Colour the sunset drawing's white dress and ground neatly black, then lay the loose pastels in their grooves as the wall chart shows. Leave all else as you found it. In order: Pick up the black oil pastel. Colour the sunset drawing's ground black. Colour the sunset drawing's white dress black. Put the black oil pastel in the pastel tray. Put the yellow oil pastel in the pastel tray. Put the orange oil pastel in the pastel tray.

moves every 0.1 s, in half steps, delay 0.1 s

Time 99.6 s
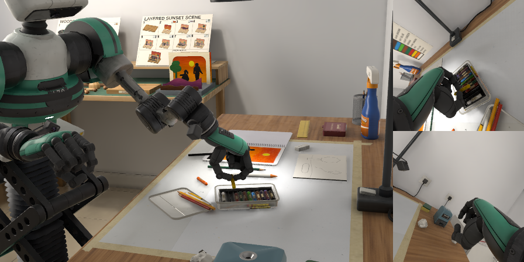C517 R448582451561569461558428463005t518532606i518562608m507543574r490540566l478539560e327597496 L515612514500599512400500501000t519464607i519447609m506455563r489457556l478458551e468586588

L495532493
L497524495
L498514500
Lt501488494
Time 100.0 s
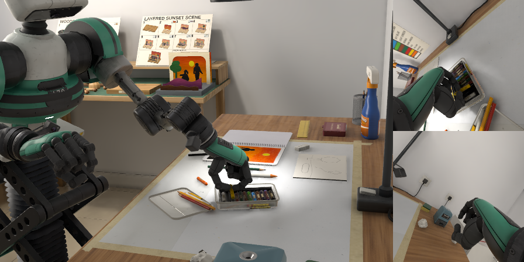C517 R448582451561569461558428463005t518532606i518562608m507543574r490540566l478539560e327597496 L514617513500599512400500501000t519464607i519447609m506455563r489457556l478458551e466588588

hold
hold
hold
L500500500
L500504500
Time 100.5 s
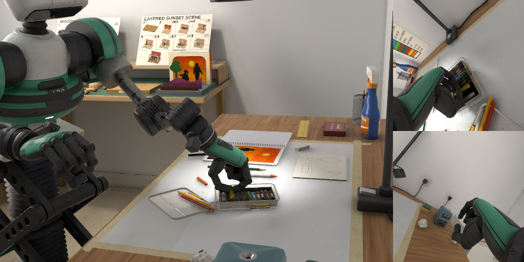C517 R448582451561569461558428463005t518532606i518562608m507543574r490540566l478539560e327597496 L514617513500599512400500501000t519464607i519447609m506455563r489457556l478458551e466588588

L500508500
L500510500
L500510500
L500510500
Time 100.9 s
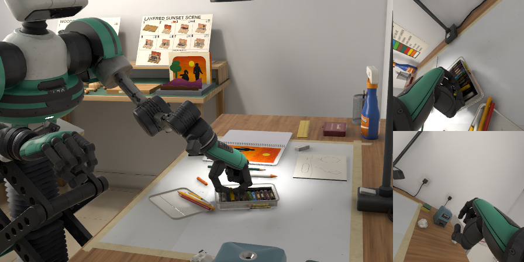C517 R448582451561569461558428463005t518532606i518562608m507543574r490540566l478539560e327597496 L514619513500599512400500501000t519464607i519447609m506455563r489457556l478458551e466588589

L500500500
hold
L500500500
hold
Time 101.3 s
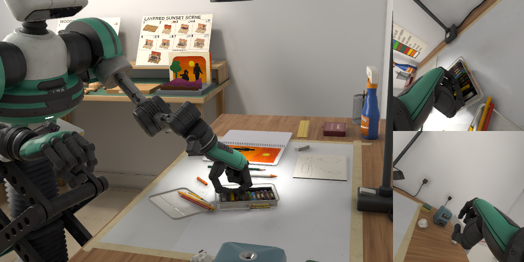C517 R448582451561569461558428463005t518532606i518562608m507543574r490540566l478539560e327597496 L514619513500599512400500501000t519464607i519447609m506455563r489457556l478458551e466588588

hold
hold
Lt501489494
L498498500t500495497i501505497
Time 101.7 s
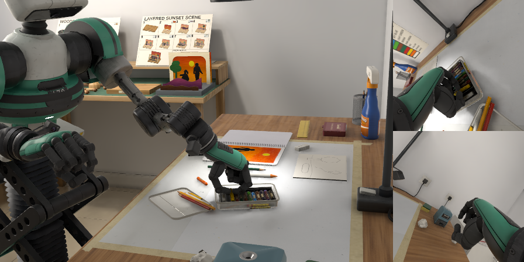C517 R448582451561569461558428463005t518532606i518562608m507543574r490540566l478539560e327597496 L514619513500599512400500501000t519464607i519447609m506455563r489457556l478458551e466588588

Lt500501500i500500501
Li500499500
L500498500t500502500i499498500
L500496500t500502500i499497500
